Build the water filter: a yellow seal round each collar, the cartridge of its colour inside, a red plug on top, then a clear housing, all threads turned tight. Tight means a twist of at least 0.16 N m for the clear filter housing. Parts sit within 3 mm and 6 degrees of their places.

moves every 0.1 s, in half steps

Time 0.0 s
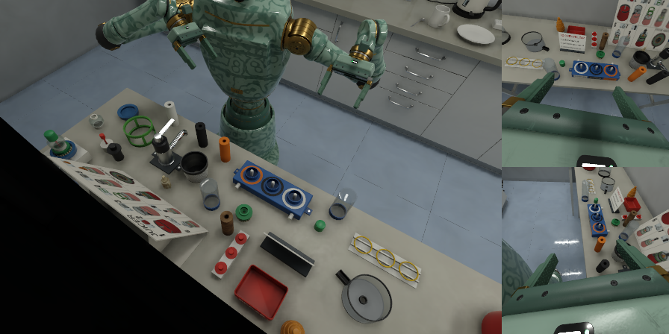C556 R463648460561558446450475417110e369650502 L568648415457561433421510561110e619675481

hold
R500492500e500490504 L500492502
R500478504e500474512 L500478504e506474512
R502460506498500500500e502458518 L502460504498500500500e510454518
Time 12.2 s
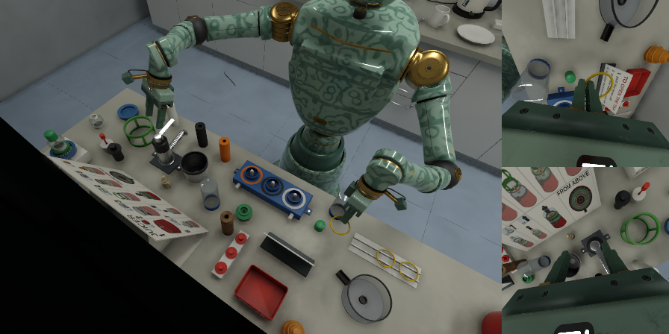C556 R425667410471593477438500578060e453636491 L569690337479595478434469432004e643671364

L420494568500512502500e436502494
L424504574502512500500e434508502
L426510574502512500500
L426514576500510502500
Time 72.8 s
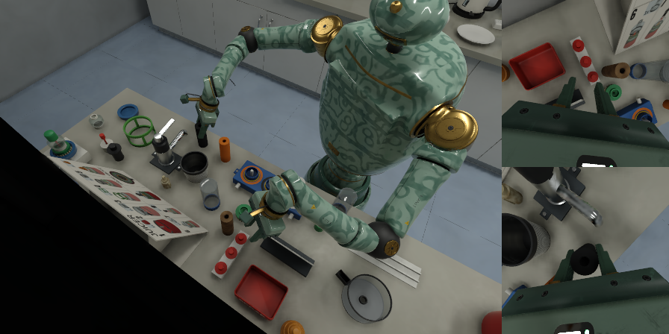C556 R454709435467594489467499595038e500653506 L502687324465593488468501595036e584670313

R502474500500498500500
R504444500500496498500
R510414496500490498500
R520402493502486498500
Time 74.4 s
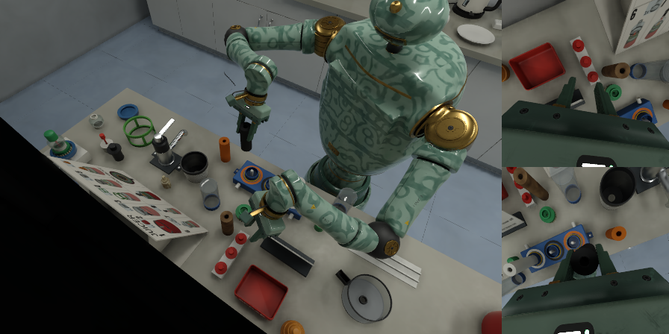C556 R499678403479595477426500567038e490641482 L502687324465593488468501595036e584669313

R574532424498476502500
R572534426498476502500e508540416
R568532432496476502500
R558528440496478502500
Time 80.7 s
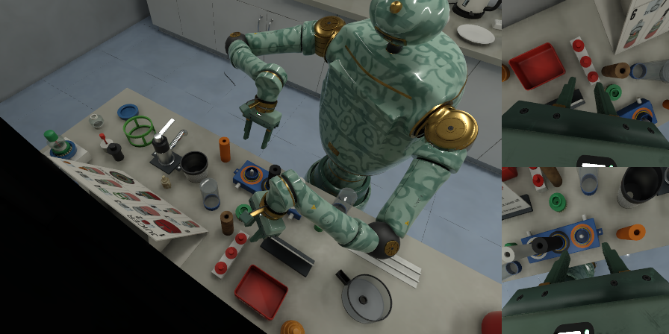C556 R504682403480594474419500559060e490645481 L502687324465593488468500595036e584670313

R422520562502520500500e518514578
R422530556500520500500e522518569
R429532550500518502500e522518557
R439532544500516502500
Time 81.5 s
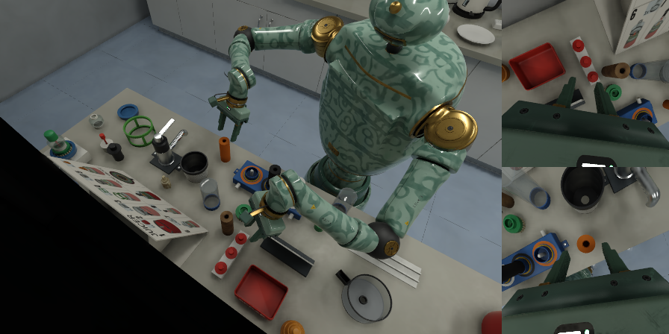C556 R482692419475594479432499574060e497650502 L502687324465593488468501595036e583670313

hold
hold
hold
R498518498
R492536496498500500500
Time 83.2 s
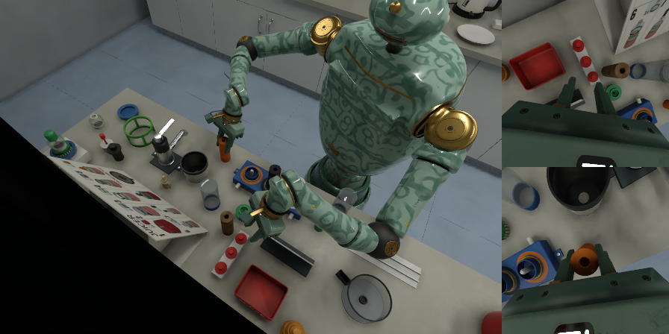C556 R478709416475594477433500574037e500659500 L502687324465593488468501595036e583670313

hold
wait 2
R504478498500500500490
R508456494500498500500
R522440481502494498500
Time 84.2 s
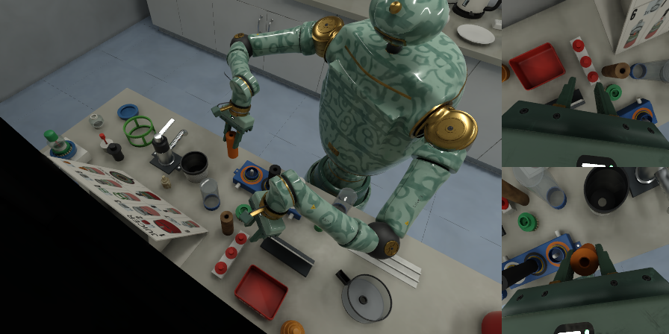C556 R487691407478595477428500569038e493651490 L502687324465593488468501595036e583670313

R562476442500490500500
R559492444498490500500
R551500449498492500500
R541504459498494502500
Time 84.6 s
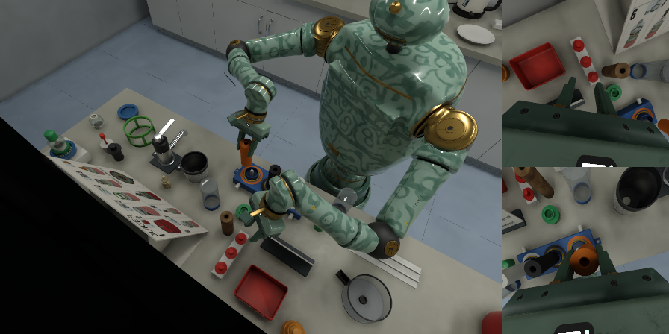C556 R499688395479595475423500564038e491650477 L502688324465593488468501595036e583670313

R531506469498496502500
R518504486
R506500496500498500500
hold
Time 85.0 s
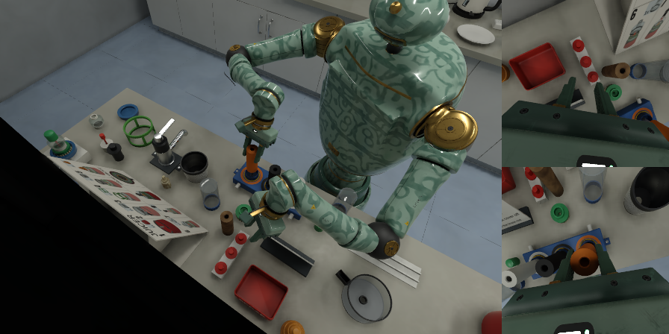C556 R503689391479594474422500562038e491651472 L502687324465593488468501595036e583670313

hold
hold
R502502502
R504506502
R506508502
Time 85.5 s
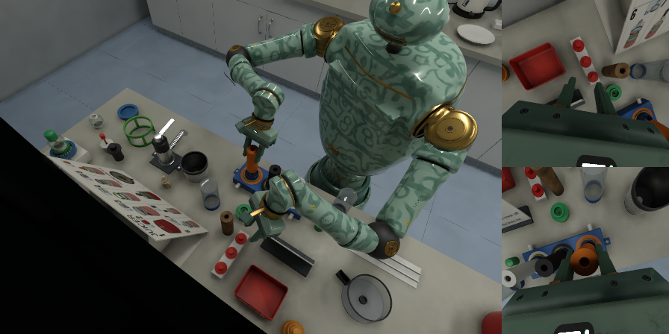C556 R503690391479594474421500562038e491651472 L502688324465593488468501595036e583670313

R504510502
R502510502
R500510502
R500510500
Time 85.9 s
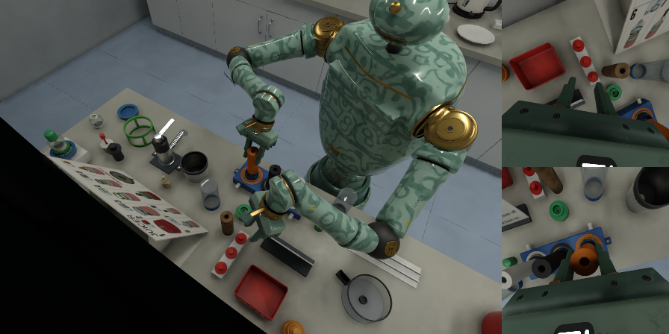C556 R503692391479594474421500562038e492653472 L502688324465593488468501595036e583670313

R502510500
R502510500
R502512502
R504512502
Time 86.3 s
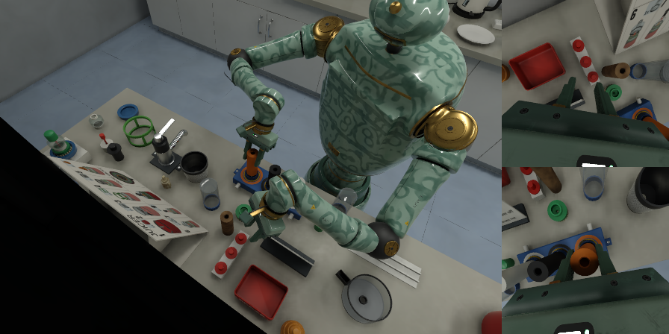C556 R503695391478594473421499562038e492655473 L502688324465593488468501595036e583670313

R504510502
R504510502e506514502
R504510502
R502510502
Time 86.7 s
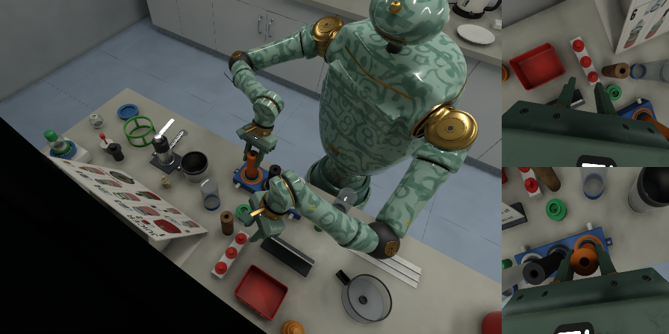C556 R503697391478594473421499562038e494657473 L502688324465593488468501595036e584670313

R502512502
R502512502
R504510502
R504510502
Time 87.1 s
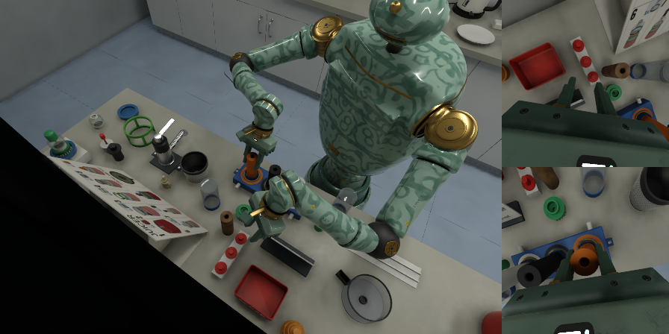C556 R503699391479594473422500562038e494659473 L502688324465593488468501595036e584670313

R502510502
R502498500500500500500
R502498502
hold
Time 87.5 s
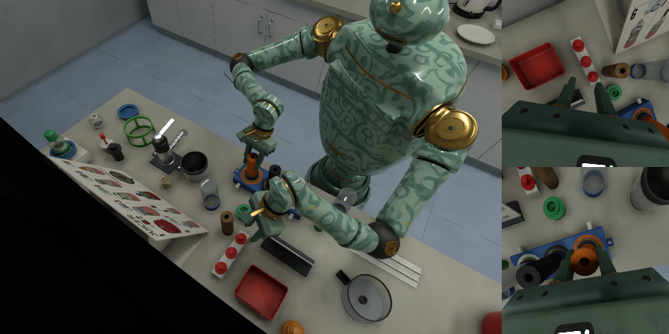C556 R503700391478594473421499562038e494659473 L502688324465593488468501595036e584670313

hold
hold
hold
R502498500502500498518
hold
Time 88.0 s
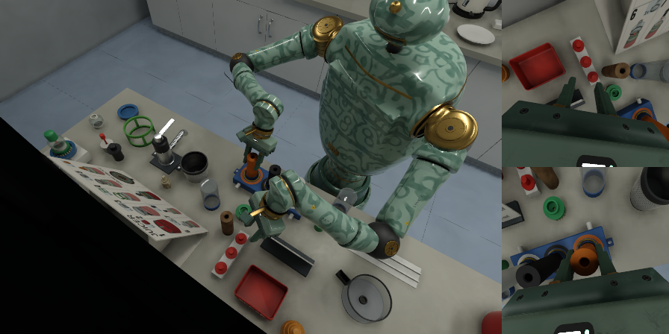C556 R503700391478594473422500562047e494659473 L502688324465593488468501595036e584670313

R502498502
hold
hold
hold
R508472508 L494520516500502502500
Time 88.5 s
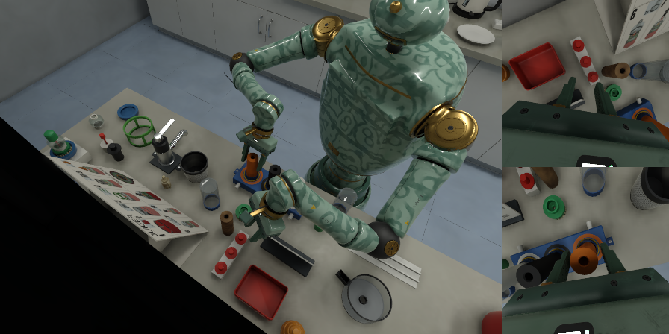C556 R504700391479594474422500562056e494659473 L502687324465593488468501595036e584670313

R514446516 L489544530500504504500
R513438524500504498500 L493562534500506504500
R505440530500510498500 L497568532500506502500
R489444544498522498500 L501562524500506498500
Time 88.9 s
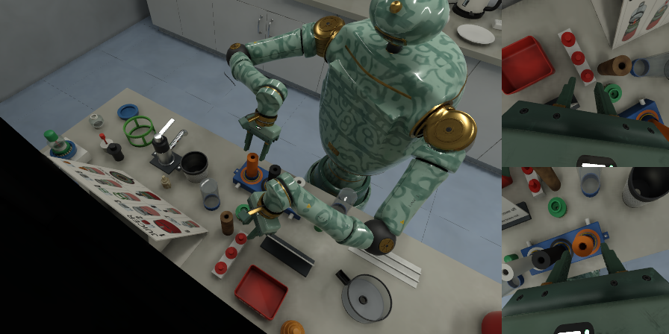C556 R505689395479594474423500564056e491650475 L500698330463592489471500596036e585676318

R472448561496532496512 L502548514
R462452569496538494500 L502528508500502498500
R458458571496540494513
R456466571496540494500
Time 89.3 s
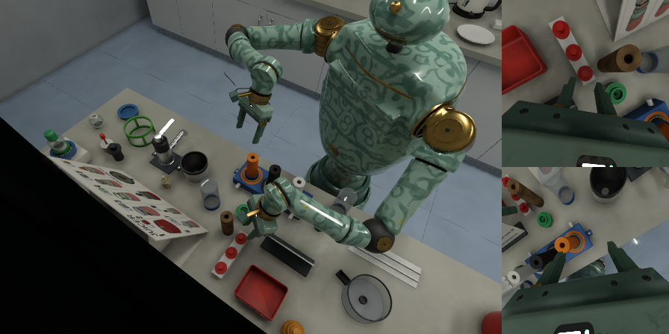C556 R498678409475594477443505582080e491640489 L500707333464593490474500597036e586679320

R456472571496538494500
R456478569496538494500
R454486567494538494500
R454494565494538496500
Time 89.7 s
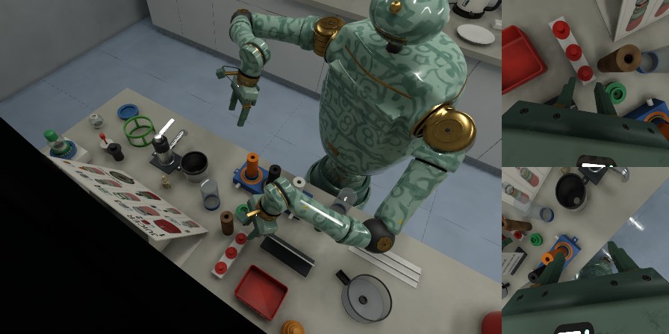C556 R489673424473594481469510594080e495635505 L500706333464593490474500597036e587679320

R454500563494538496500
R456504561494538496500
R456508559494538496500
R456512559494538496500
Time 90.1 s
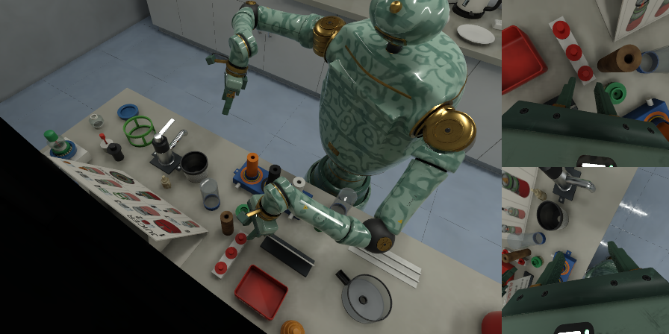C556 R479674437471594484497515599080e502634516 L500706333464593490474500597036e587679320

R458514557492538496500
R459514555492538496500
R461514553492538496500
R459516551492538498500
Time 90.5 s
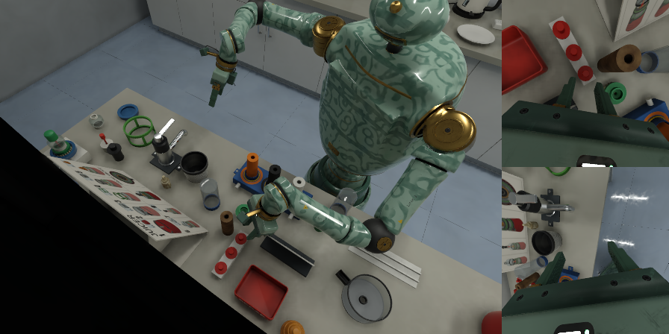C556 R470678449470594487525521595080e508634524 L500706333464593490474500597036e587679320

R461514551494536498500
R463514551494538498500
R463512549492538498500
R465512549492538498500
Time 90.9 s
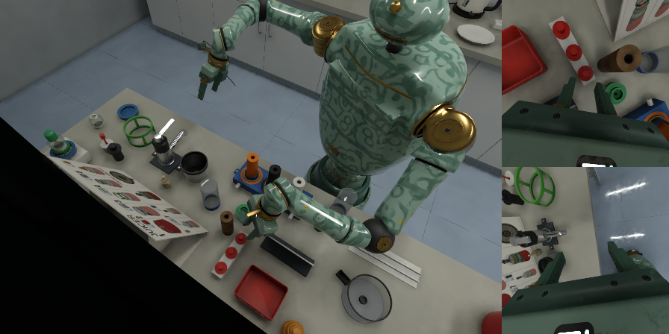C556 R462681460468594491551525583080e512633529 L500706333464593490474500597036e587679320

R467510549494538500500
R467508547494538500500
R467508545494536500500
R471508543494534500500
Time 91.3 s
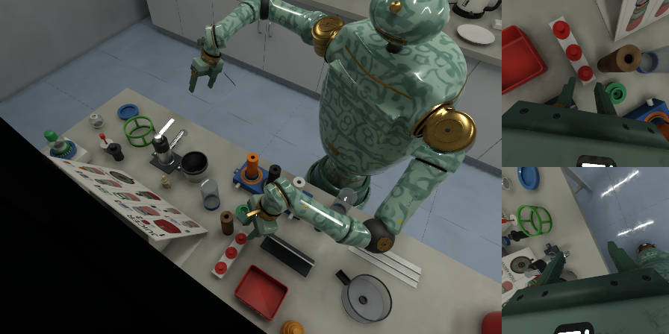C556 R455683469466594495569528566080e515632531 L500706333464593490474500597036e587679320

R475506539494532500500
R481502531496526500500
R487502522498518502500
R492502512500510502500
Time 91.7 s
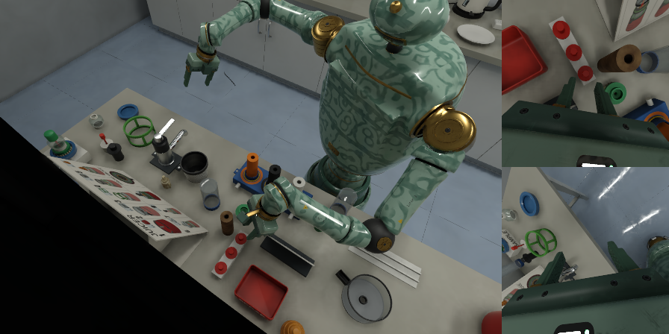C556 R450684477465594500582531548080e516632532 L500706333464593490474500597036e586679320

R498500504500504500500
hold
hold
L494512498
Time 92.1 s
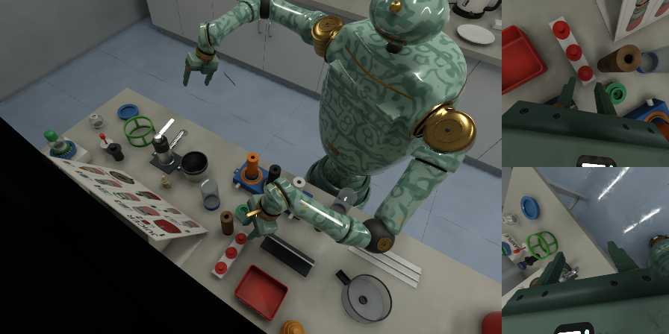C556 R450684477465594500583531546080e516632532 L500706333464593490474500597036e586679320

L486526496
L482532496
L484532496
L488530496
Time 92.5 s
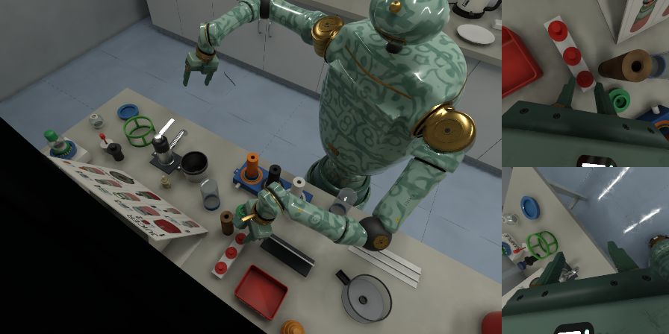C556 R450684477465594500583531546080e516632532 L497712332465593490474500597036e585680322

L490526498
L492520498
L494514498
hold
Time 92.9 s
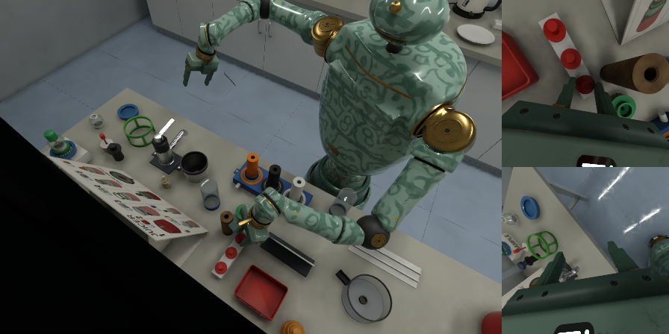C556 R450684477465594500583531546080e516632532 L495717331465593490474500597036e585680323

hold
L502500500
L502500500500500500464
hold
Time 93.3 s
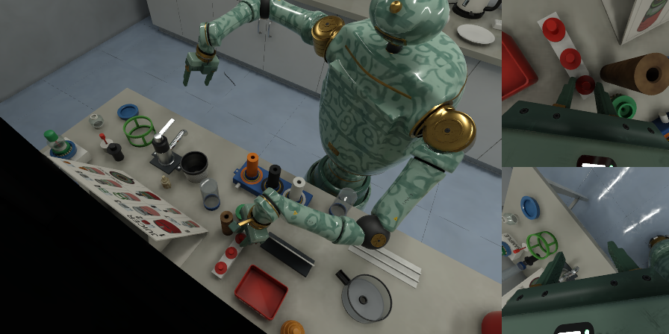C556 R450684477465594500583531546080e516632532 L495718331464593490474500597024e585680323

hold
hold
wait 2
L502474502
L506448508500502500500e494492496
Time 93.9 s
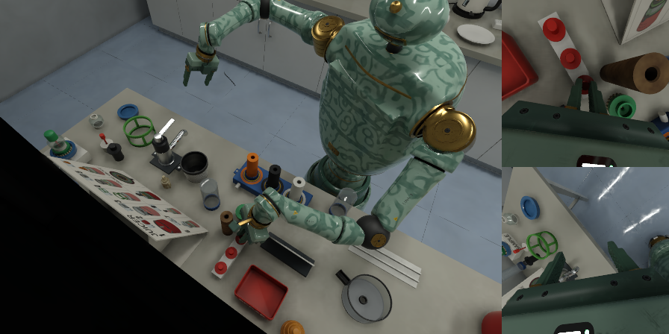C556 R450684477465594500583531546080e516632532 L495716331464593490474500597014e585680322

L523432527500510500500e498492494
L539426547502516498500e502494490
L550424559500518498500
L550424565500518496500
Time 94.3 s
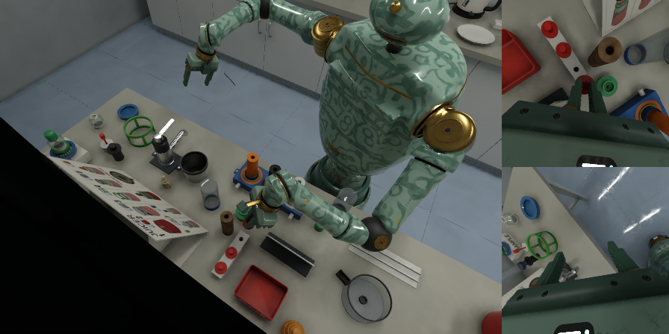C556 R450684477465594500583531546080e516632532 L502701340463593494483500599014e585679320

L546422569500520496500
L540424575502520498500
L530430583502520498500
L521440591502520498500
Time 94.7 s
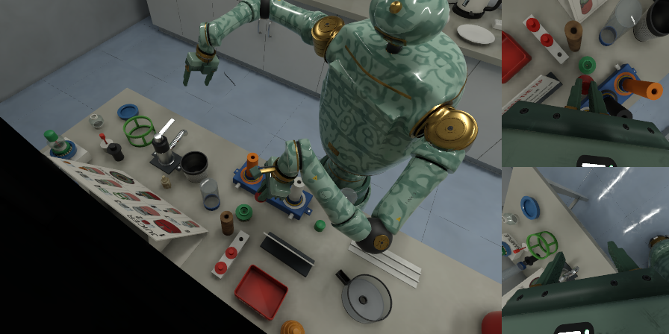C556 R450684477465594500583531546080e516632532 L510685355464593499497500600014e579670317

L511456602502522498500e447462525
L505472608502520500500e447478543
L503486604500518502500e451488549
L503494592500516502500e461498549
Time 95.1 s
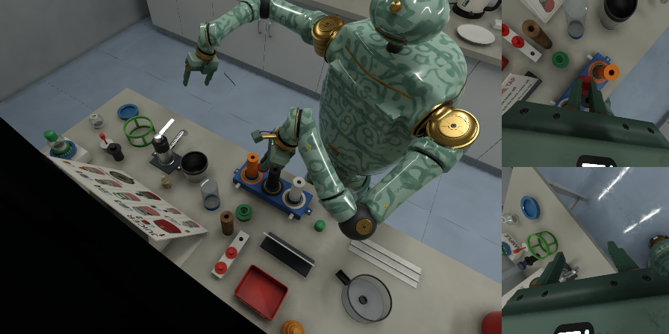C556 R450684477465594500583531546080e516632531 L511679377464593504511500599014e568664324

L500500574502514500500
L497504554502512502500
L499504530
hold
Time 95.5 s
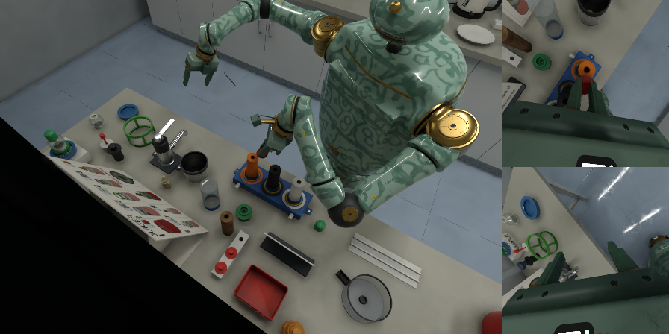C556 R450684477465594500583531546080e516632531 L511679389463593507520500598014e564665332

hold
hold
hold
L488502502
L474506505
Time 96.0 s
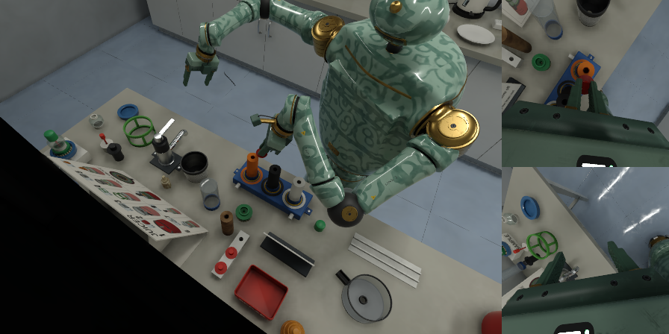C556 R450684477465594500583531546080e516632532 L510679390464593508519500598014e564666333

L468508505
L472506505
L482506502
L492508500
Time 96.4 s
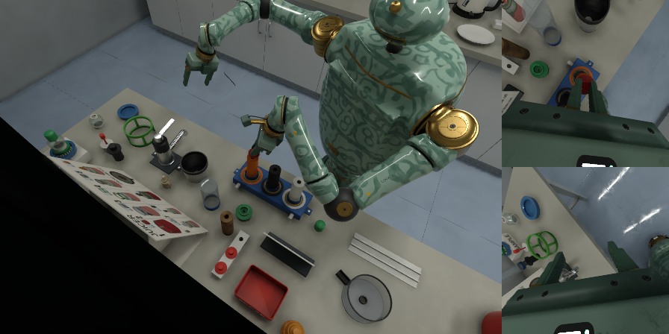C556 R450684477465594500583531546080e516632532 L504681390464593507520500598014e563667337

L498510500
L500510500
L500510500
L502510500e504512508
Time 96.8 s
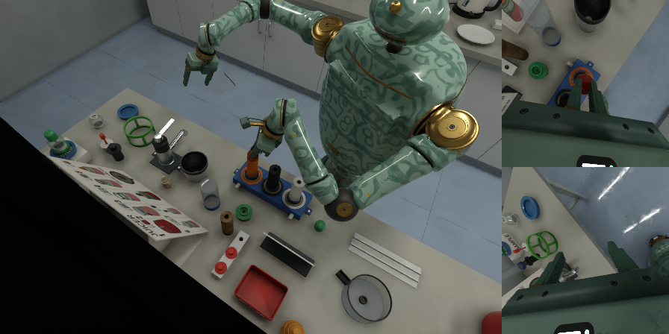C556 R450684477465594500583531546080e516632532 L504683391464593508520500598014e564669338

L502506500
hold
hold
L500504500
L500510500
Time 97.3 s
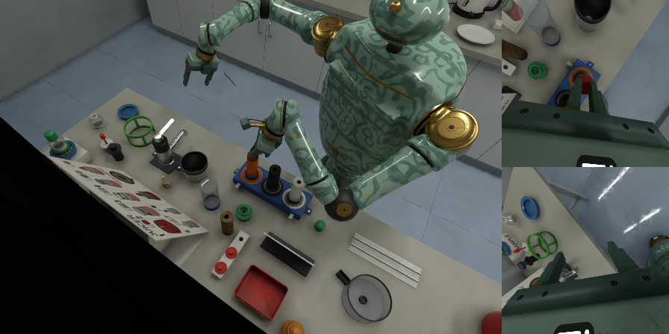C556 R450684477465594500583531546080e516632532 L504684391463593508520500598014e564671339

L500514498
L502516498
L500518498
L500520498
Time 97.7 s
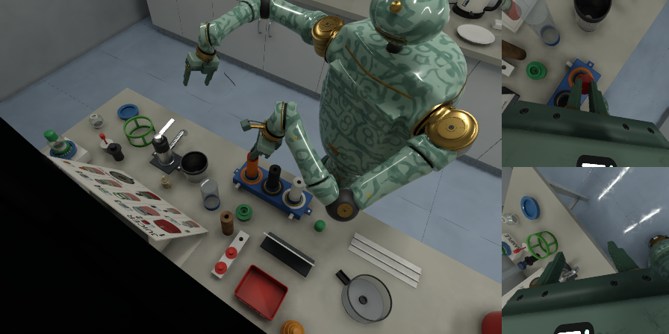C556 R450684477465594500583531546080e516632532 L504686391463592508520500598014e565672339

L500518498
L500520498
L500520498
L500524498
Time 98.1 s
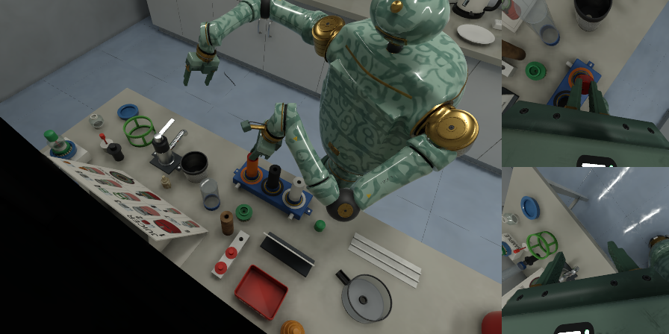C556 R450684477465594500583531546080e516632532 L504687391462592508520500598014e566673339

L500526498
hold
L502526496
hold
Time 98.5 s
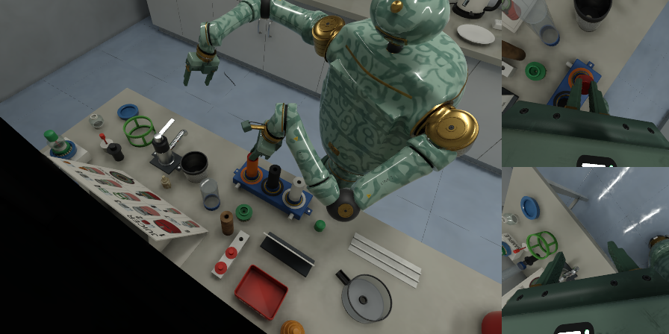C556 R450684477465594500583531546080e516632531 L504687391461592508520500598014e566673339

hold
L500526498
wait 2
L500502498500500498500
L500504498500500494520
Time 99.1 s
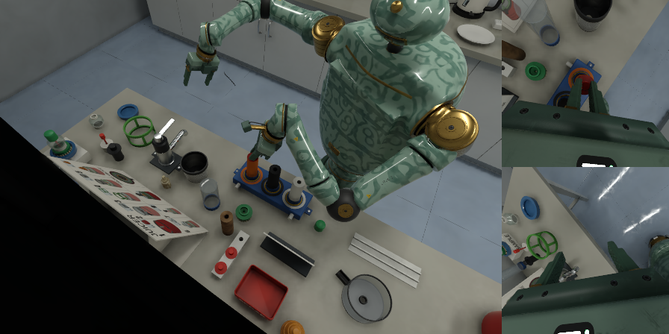C556 R450684477465594500583531546080e516632531 L504687391462592508520500598014e566673339

L500504498
hold
hold
hold
hold
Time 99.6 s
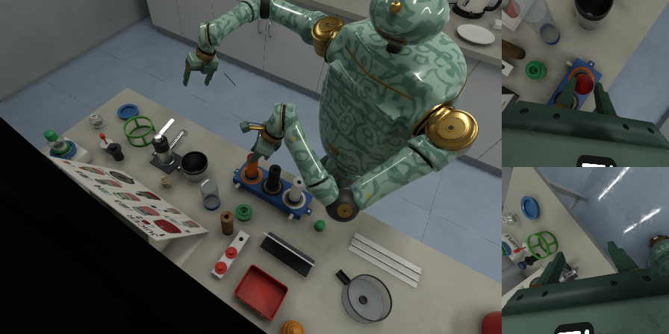C556 R450684477465594500583531546080e516632532 L504687391464593508520500598034e565672339

L504482496
L508464484500498500500
L505462454500496500500e501476466
L498472424500496500500
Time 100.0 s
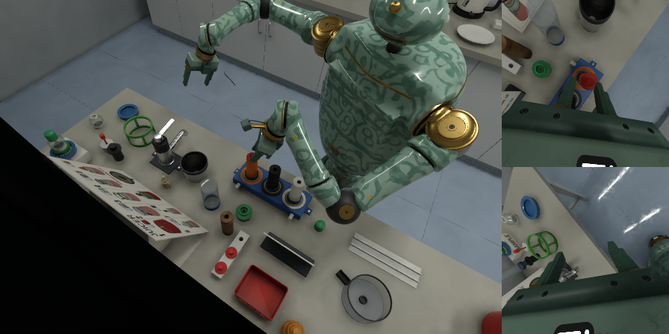C556 R450684477465594500583531546080e516632532 L504682386464593507518500598034e565668335

L495482406500494502500
L493490398500494502500
L495504398500494500500e537512461
L493518398498492500500
